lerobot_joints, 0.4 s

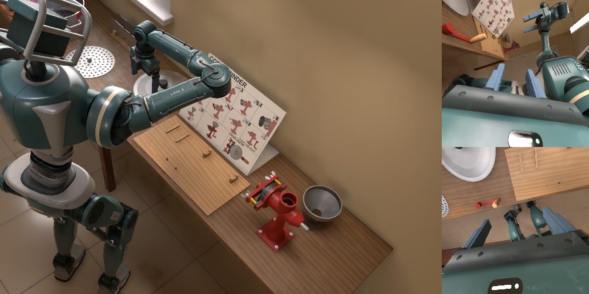R joints 109 47 -93 123 108 -89 102, 350 -144 1077, -2 4 -100, -44 -90 -3, 110. L joints -27 48 17 110 140 -86 -32, 278 250 993, 1 -100 0, -52 -1 86, 46. Torso joints 425. Base. Camera -685 -748 2154, 62 17 -76, 38 -92 10
{"right_j1.pos": 108.6, "right_j2.pos": 46.6, "right_j3.pos": -93.3, "right_j4.pos": 123.4, "right_j5.pos": 107.9, "right_j6.pos": -89.4, "right_j7.pos": 102.4, "right_grip.pos": 100, "left_j1.pos": -26.6, "left_j2.pos": 47.5, "left_j3.pos": 17.4, "left_j4.pos": 110.0, "left_j5.pos": 139.9, "left_j6.pos": -85.6, "left_j7.pos": -31.7, "left_grip.pos": 42, "t1.pos": 425.1, "forward.pos": 0.0, "left.pos": 0.0, "turn_left.pos": 0.0}

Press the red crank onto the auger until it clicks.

{"right_j1.pos": 110.2, "right_j2.pos": 45.2, "right_j3.pos": -95.3, "right_j4.pos": 123.3, "right_j5.pos": 107.5, "right_j6.pos": -89.5, "right_j7.pos": 103.1, "right_grip.pos": 100, "left_j1.pos": -26.6, "left_j2.pos": 47.5, "left_j3.pos": 17.4, "left_j4.pos": 110.0, "left_j5.pos": 139.9, "left_j6.pos": -85.6, "left_j7.pos": -31.7, "left_grip.pos": 42, "t1.pos": 425.1, "forward.pos": 0.0, "left.pos": -0.2, "turn_left.pos": 0.0}
